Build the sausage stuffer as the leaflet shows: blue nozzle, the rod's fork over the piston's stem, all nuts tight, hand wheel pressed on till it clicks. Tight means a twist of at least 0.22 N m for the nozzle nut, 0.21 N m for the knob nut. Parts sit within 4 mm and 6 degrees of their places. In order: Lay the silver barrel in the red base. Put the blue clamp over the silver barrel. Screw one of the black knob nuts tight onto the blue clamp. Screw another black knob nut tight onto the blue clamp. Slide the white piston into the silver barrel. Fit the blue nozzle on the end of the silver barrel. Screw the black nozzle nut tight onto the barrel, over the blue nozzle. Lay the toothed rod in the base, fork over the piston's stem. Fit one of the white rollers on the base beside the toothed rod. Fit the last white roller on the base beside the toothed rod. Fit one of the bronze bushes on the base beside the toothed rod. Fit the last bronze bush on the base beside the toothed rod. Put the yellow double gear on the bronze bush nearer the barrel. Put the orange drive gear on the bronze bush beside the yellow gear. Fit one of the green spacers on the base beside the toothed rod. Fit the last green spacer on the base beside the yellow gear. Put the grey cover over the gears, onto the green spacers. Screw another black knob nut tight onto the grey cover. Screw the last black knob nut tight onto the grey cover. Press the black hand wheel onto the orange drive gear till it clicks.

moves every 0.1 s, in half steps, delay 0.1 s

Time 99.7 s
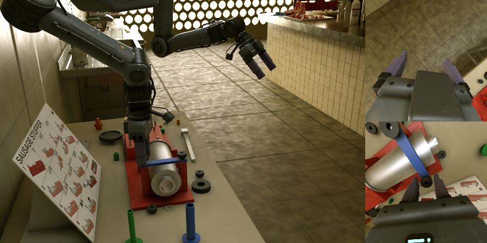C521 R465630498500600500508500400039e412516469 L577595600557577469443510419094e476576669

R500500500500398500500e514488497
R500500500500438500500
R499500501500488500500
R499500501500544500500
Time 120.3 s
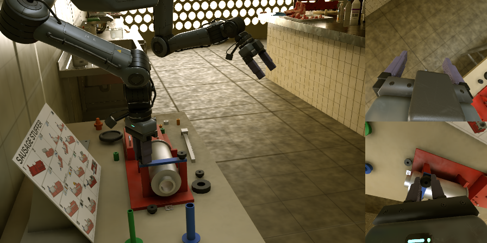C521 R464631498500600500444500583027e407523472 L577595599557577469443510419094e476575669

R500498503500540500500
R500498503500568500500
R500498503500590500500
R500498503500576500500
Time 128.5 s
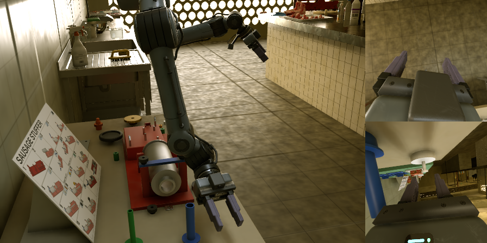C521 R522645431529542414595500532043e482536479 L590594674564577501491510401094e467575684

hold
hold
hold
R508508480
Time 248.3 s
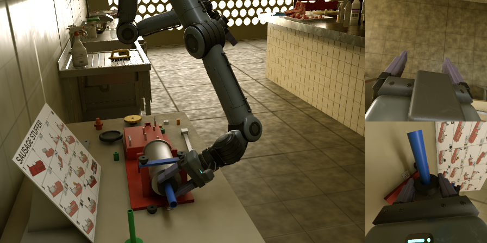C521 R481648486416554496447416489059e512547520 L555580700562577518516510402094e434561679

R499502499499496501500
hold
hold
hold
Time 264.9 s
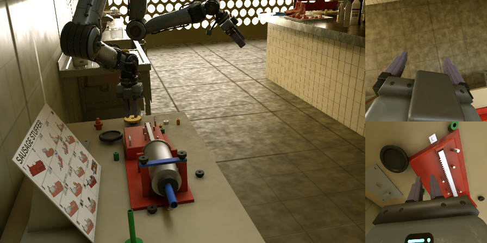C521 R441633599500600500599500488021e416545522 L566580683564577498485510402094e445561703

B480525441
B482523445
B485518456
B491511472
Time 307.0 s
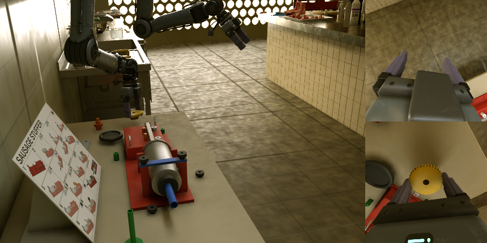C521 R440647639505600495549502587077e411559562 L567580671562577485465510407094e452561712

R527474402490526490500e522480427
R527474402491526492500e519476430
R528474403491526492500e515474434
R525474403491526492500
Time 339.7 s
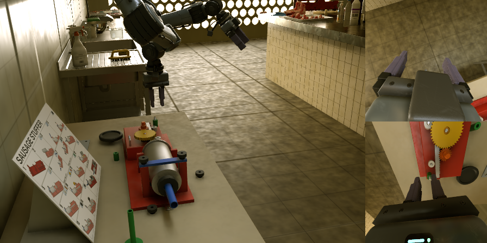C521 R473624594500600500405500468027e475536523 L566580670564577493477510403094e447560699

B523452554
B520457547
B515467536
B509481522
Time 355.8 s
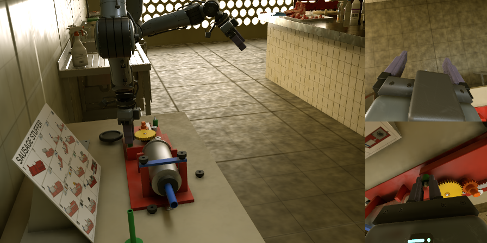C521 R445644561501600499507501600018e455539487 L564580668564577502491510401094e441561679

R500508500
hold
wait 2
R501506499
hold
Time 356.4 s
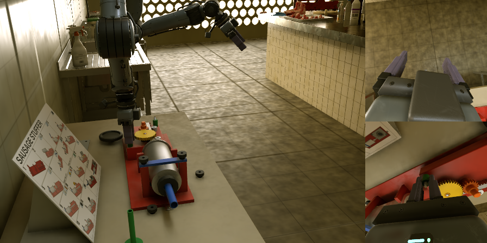C521 R445644561501600499507501600018e455539487 L564580668564577502491510401094e441561679

hold
R500500500
hold
L500500500
hold
hold
R500500500500500500510
R500500500500500500509
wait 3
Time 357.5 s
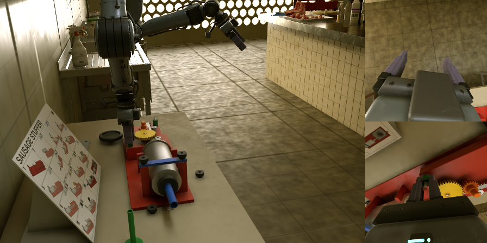C521 R445644561501600499507501600027e455539487 L564580668564577502491510401094e441561679

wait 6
R501500499
hold
hold
hold
R500490500
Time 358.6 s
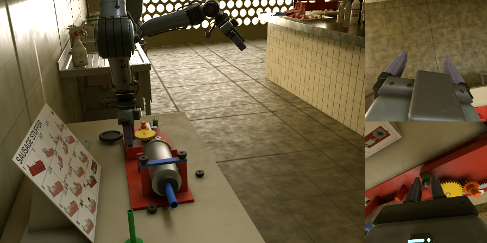C521 R445644561501600499507501600027e455539487 L564580668564577502491510401094e441561679

R500476500
R500460497
R500450500
R500454500
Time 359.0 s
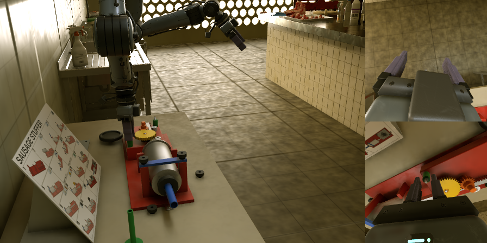C521 R445636561501600499507501600027e454536484 L564580668564577501491510401094e441561679

R500464500
R500480500
hold
hold
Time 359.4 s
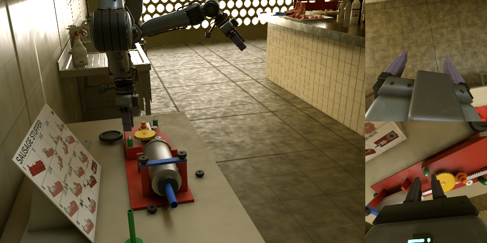C521 R445631561501600499507501600027e454534482 L564580668564577502491510401094e441561679

B500500501
B500500508
B500500520
B499500535
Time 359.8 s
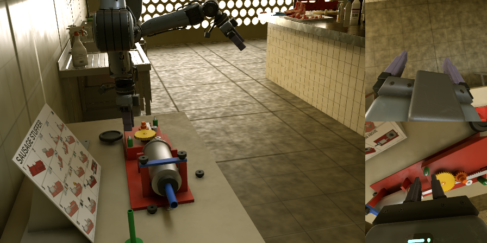C521 R447631561501600499504501600027e458534483 L562580672564577503493510401094e439561679

B499500548
B499500558
B499500566
B499500570
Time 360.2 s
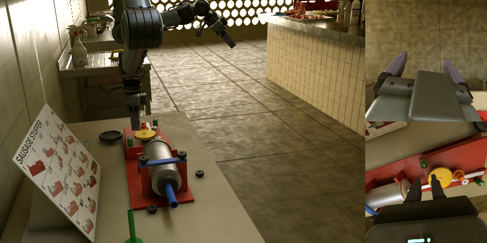C521 R454631563501600499487501599027e478534487 L549580692563577514510510401094e427561677

B499500572
B499500569
B499500564
B499500556
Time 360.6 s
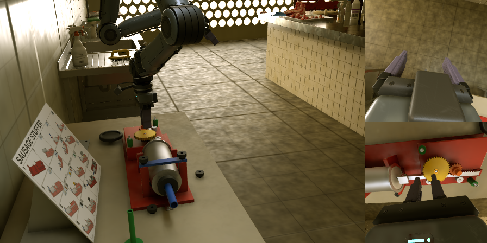C521 R463631567502600499466501594027e502534498 L528580712558577527531510405094e412561672

B499500545
B499500532
B500500517
hold
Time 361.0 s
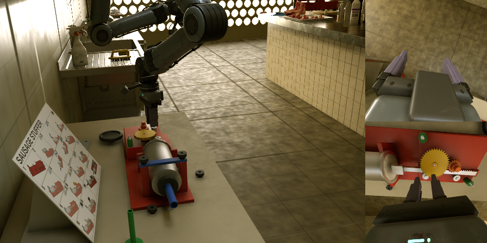C521 R466631569502600499456501590027e513534505 L516580721555577533541510409094e405561669

hold
hold
hold
hold
R486502500500486500500
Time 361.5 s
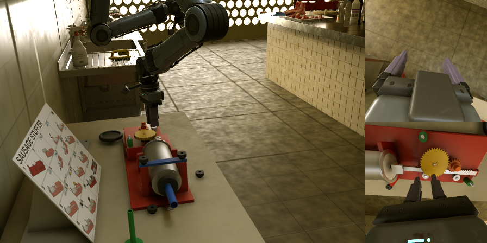C521 R466631569502600499456501590027e513534505 L516580721555577533541510409094e405561670

R470506502500472500500
R453510506500456500500
R441512505500444500500
R436512503500438500500e522538584
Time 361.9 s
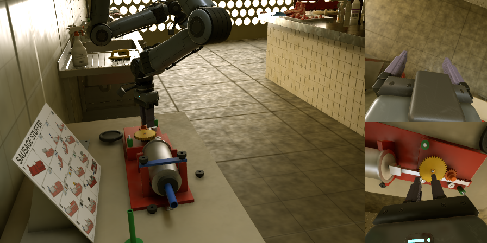C521 R457633570502600500430501572027e517540516 L516580721555577533541510409094e405561670

R436512503499436501500e514538587
R435512505497438500500e498538581
R434512503500438500500e484536573
R432512502499438501500e476534563
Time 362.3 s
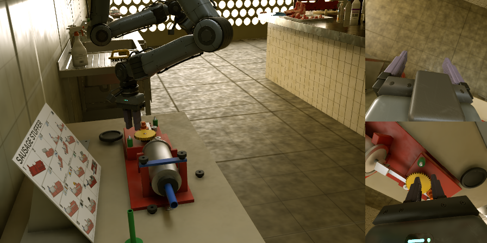C521 R442636571502600501405502531027e518548535 L516580721555577533541510409094e405560670

R434512503499438501503e469532556
R435510505499438501500
R434510503499438501500
R435512505500438500500
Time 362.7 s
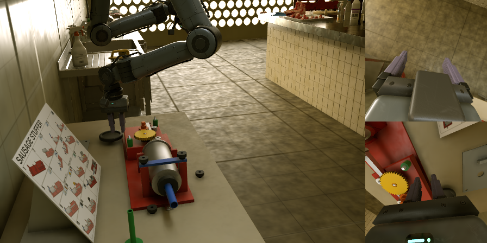C521 R430638571501600500401501489030e510555547 L516580721555577533541510409094e405561670

R435512505500438500500
R434512503497440500500
R435512502497440500500
R435512502499438501500
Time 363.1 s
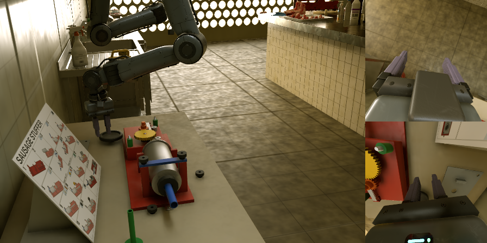C521 R415641572501600500417501445030e497560555 L516580721555577533541510409094e405561670

R435512505499438501500
R435510505500438500500
R435510505500438500500
R435512505499438501500
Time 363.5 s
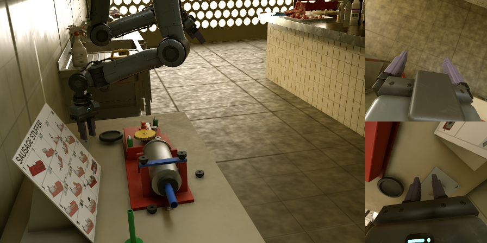C521 R399644573501600501457501410030e484562563 L516580721555577533541510409094e405561670

R434512503499438501500
R435514502499438501500
R439516503500442500500e437496506
R458522504500460500500e454498482
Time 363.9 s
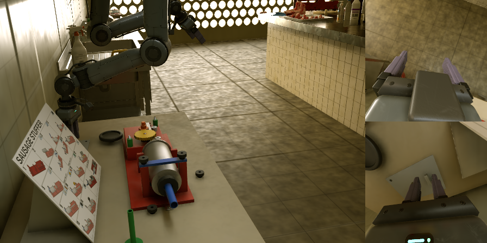C521 R385647574500600501503501400030e468561568 L516580721555577533541510409094e405561670

R480526498499478499500e472500480
R494518500500492500500e488500489
hold
hold
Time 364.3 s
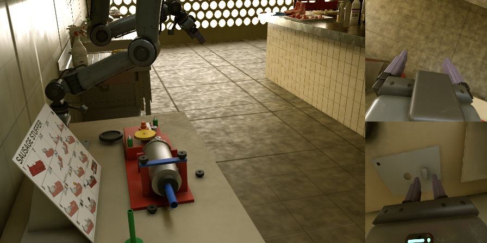C521 R382651574500600500513500401030e464561565 L516580721555577533541510409094e405561669

hold
R501518501
R500536503e484498493
R497542503e480498489
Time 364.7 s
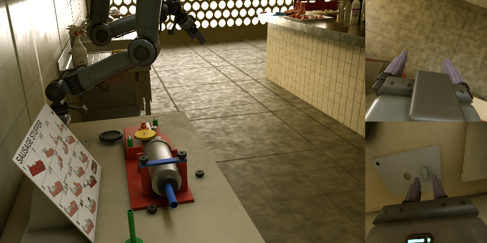C521 R382655574500600500513500401030e463561565 L516580721555577533541510409094e405561670

R499538499e480498492
R500530500e483496498
R501522501e487496499
R500512500
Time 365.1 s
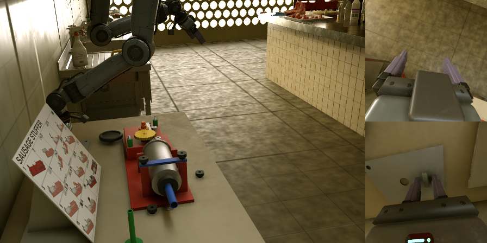C521 R382661574500600500513500401030e458560564 L516580721555577533541510409094e405561670

hold
hold
R500500503500500500469
hold
R500500500
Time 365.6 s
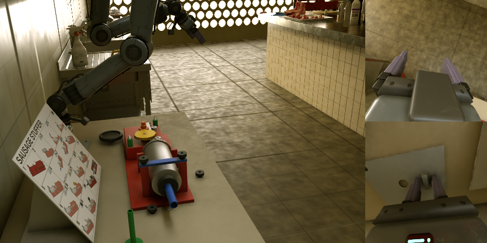C521 R382662574500600500513500401030e458560564 L516580721555577533541510409094e405561670

hold
hold
hold
hold
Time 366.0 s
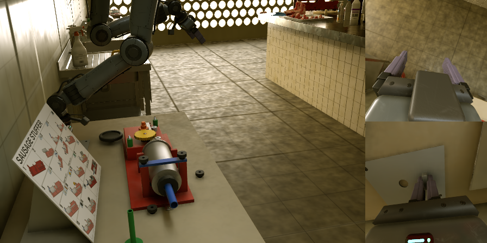C521 R382662574500600500513500401011e458560564 L516580721555577533541510409094e405561670

hold
R500484500
R500464500e525506482
R506440500
R514420497
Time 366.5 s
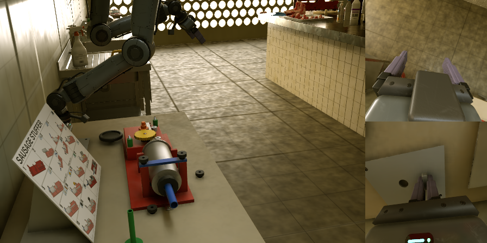C521 R382657574500600500513500401011e463561561 L516580721555577533541510409094e405561669

R523408499
R530406501500498500500
R540410499500496500500
R554420498
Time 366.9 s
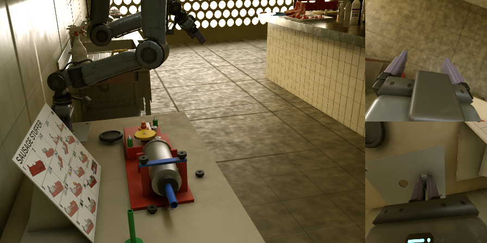C521 R389635574500600500514500401011e477562557 L516580721555577533541510409094e405561669

R572438496500498500500
R586458496
R595478496501498499500
R598490498
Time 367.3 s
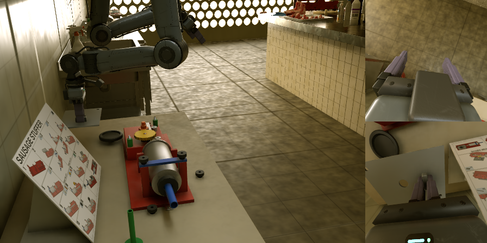C521 R405625573500600499515499401011e494560550 L516580721555577533541510409094e405561669

R599496497500498500500
R599500497500498500500
R599500497
R600498498503498500500
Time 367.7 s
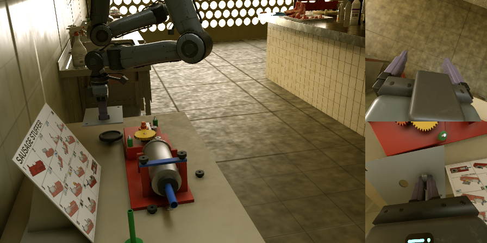C521 R427625573500600499517499401011e512553542 L516580721555577533541510409094e405561669

R600498496
R599500497500498500500
R595506499
R585514497501498499500
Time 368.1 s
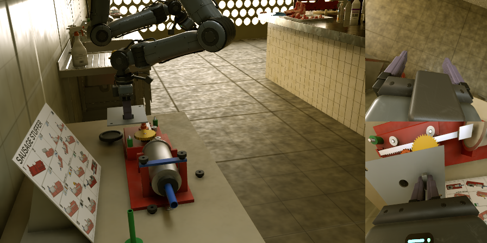C521 R449625572499600499519499402011e525542530 L516580721555577533541510409094e405561669

R555522503
R523524502
R500516500
hold
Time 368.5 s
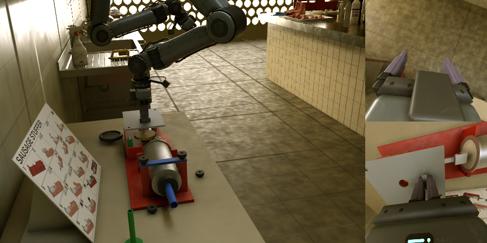C521 R458630572500600500519500402011e529539531 L516580721555577533541510409094e405561670

hold
hold
hold
R501502501503500500500
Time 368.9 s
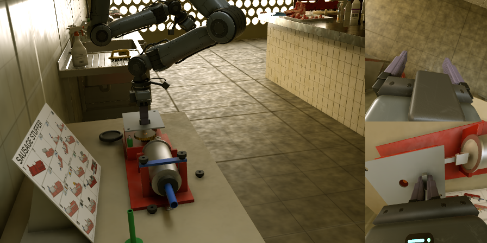C521 R458631572500600500519500402011e529539531 L516580721555577533541510409094e405561670

R503506500
R501508501
R499508501
R499508501
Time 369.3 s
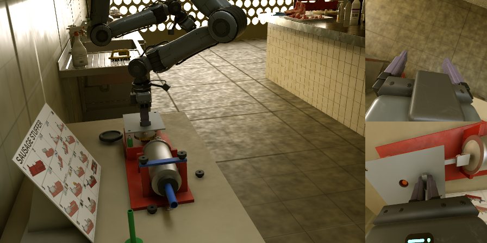C521 R459633572500600500519500402011e530539533 L516580721555577533541510409094e405561670

R501510501
R500510500
R499508501
R500508503
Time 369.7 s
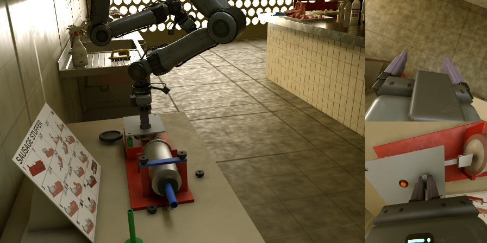C521 R459636572500600500519500402011e530540535 L516580721555577533541510409094e405561670

R501508501
R500508500
R500508500
R500508500
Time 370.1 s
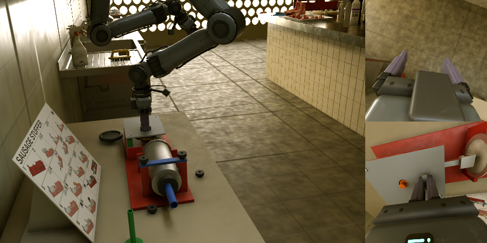C521 R459638572500600500520500402011e529540536 L516580721555577533541510409094e405561670

R500506500
hold
hold
R501500501500500500510
R501500501500500500508
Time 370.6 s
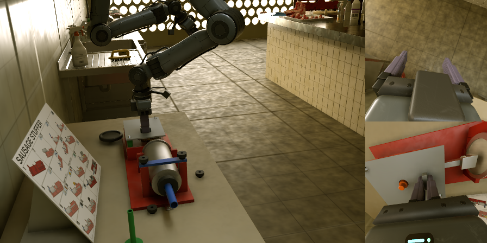C521 R459639572500600500519500402011e529541536 L516580721555577533541510409094e405561670

hold
hold
hold
hold
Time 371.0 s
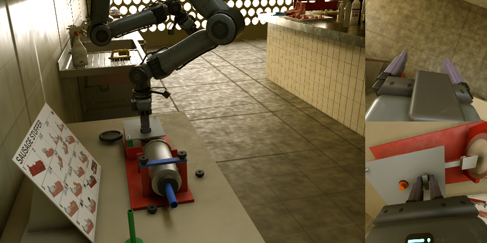C521 R459639572500600500519500402019e529541536 L516580721555577533541510409094e405561669

hold
hold
R500484500
R500462500
R501436499
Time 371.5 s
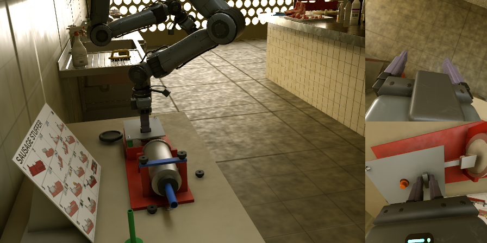C521 R459633572500600500519500402019e530539534 L516580721555577533541510409094e405561669

R500420500
R500426500
R500444500
R500470500500500500500
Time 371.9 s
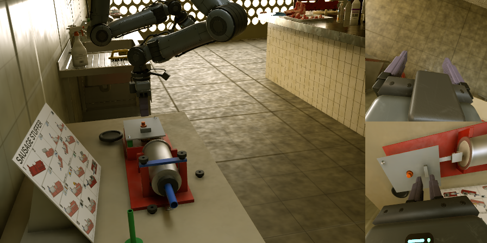C521 R459619572500600500519500402019e527536522 L516580721555577533541510409094e405561669

R500490500
hold
hold
B500500499
B500500492
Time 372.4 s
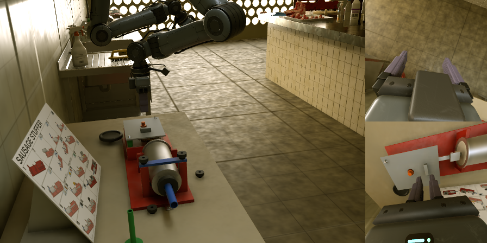C521 R459618572500600501519501402019e527536521 L517580721555577533541510409094e405561670

B500500479
B500500465
B500500452
B500500441
